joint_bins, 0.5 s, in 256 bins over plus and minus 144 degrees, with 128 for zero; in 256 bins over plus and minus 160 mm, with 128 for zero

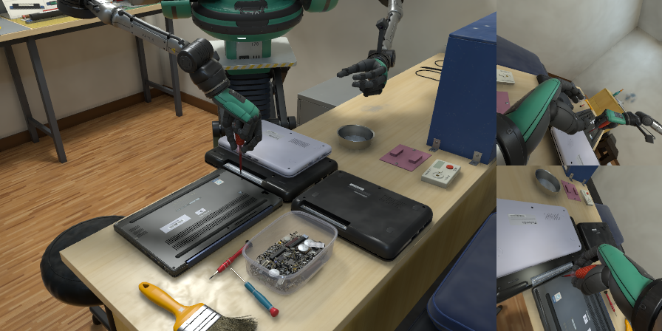R joints 106 44 -112 104 101 -41 -26, 488 -71 108, 5 -11 -99, 22 97 -9, 10, tips 14 33 124, 24 58 125, 6 57 125, -10 43 56, -22 42 51. L joints -66 58 31 138 41 22 95, 363 211 206, 37 -93 -2, -93 -36 -3, 42, tips 15 -18 124, 23 -75 126, 6 -75 125, -10 -40 66, -21 -39 60. Torso joints 227. Base. Camera 1373 -137 584, -85 8 -51, 11 99 -2

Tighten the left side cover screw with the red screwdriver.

120 118 138 109 143 100 73 2 128 130 127 128 126 127 128 126 127 128 128 128 128 128 128 128 128 128 128 128 128 128 112 128 128 128 128 128 128 128 128 128 128 128 128 128 128 128 128 128 128 128
